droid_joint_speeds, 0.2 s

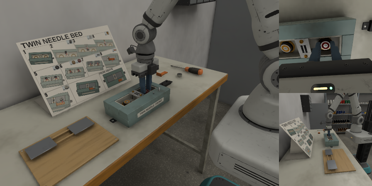R joints -14 22 122 0 35 17, 478 106 859, 0 0 -100, -6 -100 0, 24. Torso joints 436. Base. Camera 38 640 1229, 58 -65 -49, -76 -65 -4

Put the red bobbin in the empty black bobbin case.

[0.00, 0.03, 0.00, 0.00, -0.03, 0.00, 1.00, 0.000, 0.000, 0.000, 0.00]
